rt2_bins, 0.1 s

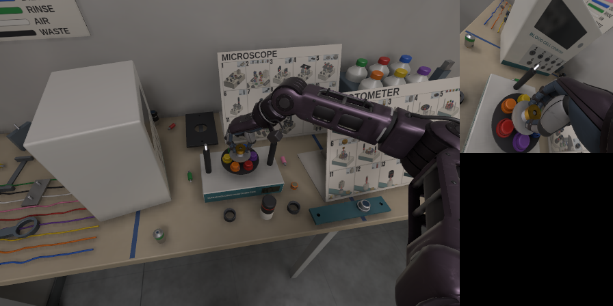R 516 -128 136, 0 0 -100, 53 85 0, 20, tips 9 21 104, 21 52 105, 6 55 105, -8 34 48, -18 34 43. Base. Head -12 48. Camera 128 -19 565, 66 -14 -74, -21 -98 0

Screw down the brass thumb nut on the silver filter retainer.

0 128 128 128 128 128 128 183 127 125 128 128 130 128 128 130 128 128 128 128 128 128 128 128 128 128 128 128
